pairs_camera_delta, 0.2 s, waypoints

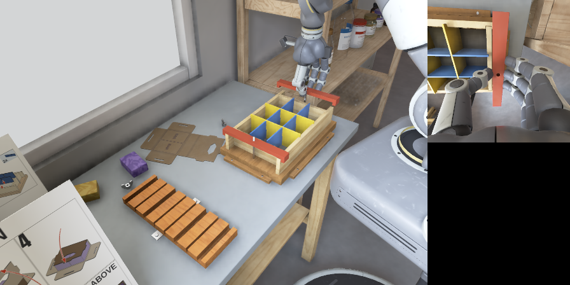R 304 -182 1064, 11 75 66, 67 -54 51, 20, tips 0 -23 175, 30 20 178, 0 20 178, -30 20 178. Camera 675, -6 -78 -62

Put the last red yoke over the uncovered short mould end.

position x=+0 y=+3 z=+3 rotation rx=+0.0 ry=-0.2 rz=-0.3 grip=-15 thumb thumb_x=+0 thumb_y=+14 thumb_z=-5 index index_x=+0 index_y=-8 index_z=-2 middle middle_x=+0 middle_y=-6 middle_z=-3 ring ring_x=+0 ring_y=-6 ring_z=-2
